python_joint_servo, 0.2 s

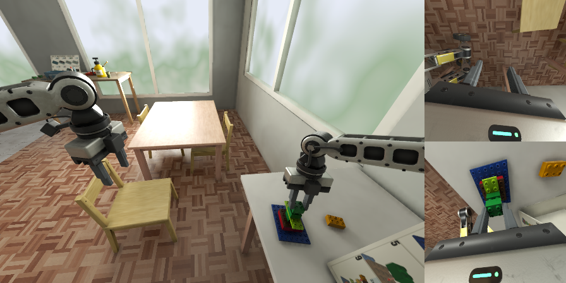R joints 95 42 -115 91 -77 77 45, 438 -228 848, -21 0 -98, -1 -100 0, 30. L joints 99 68 -89 116 97 -97 -45, 383 292 993, 1 0 -100, 100 -5 1, 55. Torso joints 391. Base. Camera 128 10 1283, 82 9 -57, 11 -99 0
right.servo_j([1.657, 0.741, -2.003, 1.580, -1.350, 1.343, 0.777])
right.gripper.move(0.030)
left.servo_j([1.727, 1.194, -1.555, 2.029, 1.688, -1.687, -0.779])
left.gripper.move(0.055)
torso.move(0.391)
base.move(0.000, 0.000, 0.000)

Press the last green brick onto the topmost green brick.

right.servo_j([1.654, 0.741, -2.004, 1.578, -1.351, 1.341, 0.776])
right.gripper.move(0.021)
